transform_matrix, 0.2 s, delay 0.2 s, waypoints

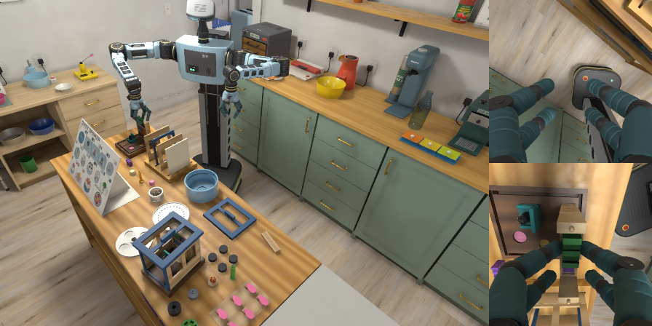R 449 -235 159, 0 7 -100, -90 42 3, 13, tips 19 -14 131, 19 15 132, -19 25 131, -19 -25 131. L 413 284 279, 0 0 -100, 9 -100 0, 33, tips 19 25 131, 19 -25 131, -19 -26 131, -19 26 131. Base. Camera 1753 711 1100, -75 -19 -63, -27 96 4
right matrix: -0.426 -0.905 0.003 0.449 -0.903 0.425 0.068 -0.235 -0.063 0.026 -0.998 0.159; gripper: 0.013; thumb: 0.019 -0.014 0.131; index: 0.019 0.015 0.132; middle: -0.019 0.025 0.131; ring: -0.019 -0.025 0.131
left matrix: 0.996 0.091 0.003 0.413 0.091 -0.996 -0.001 0.284 0.003 0.002 -1.000 0.279; gripper: 0.033; thumb: 0.019 0.025 0.131; index: 0.019 -0.025 0.131; middle: -0.019 -0.026 0.131; ring: -0.019 0.026 0.131
base: 0.000 0.000 0.000

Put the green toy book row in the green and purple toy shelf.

right matrix: -0.429 -0.903 0.007 0.449 -0.901 0.429 0.059 -0.235 -0.056 0.019 -0.998 0.157; gripper: 0.001; thumb: 0.019 -0.005 0.128; index: 0.019 0.003 0.127; ring: -0.019 -0.024 0.131
left matrix: 0.994 0.105 0.002 0.413 0.105 -0.994 -0.001 0.284 0.002 0.001 -1.000 0.279; gripper: 0.034; middle: -0.019 -0.025 0.131; ring: -0.019 0.025 0.131
